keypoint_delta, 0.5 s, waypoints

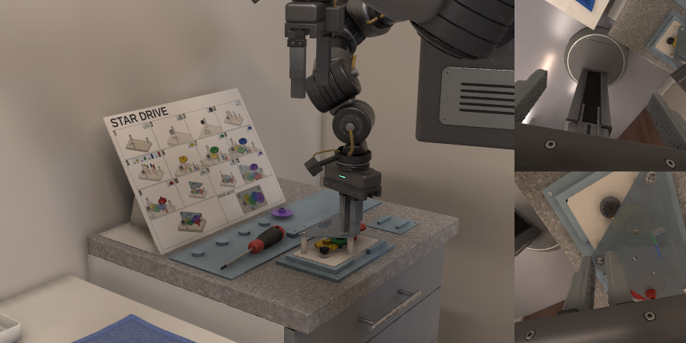R 177 522 1370, 0 100 0, -60 0 80, 14. L 80 199 1131, 0 100 0, 37 0 93, 110. Camera 593, 0 29 96, 100 0 0

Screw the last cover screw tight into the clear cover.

R501500500512501537488501464 L500500500
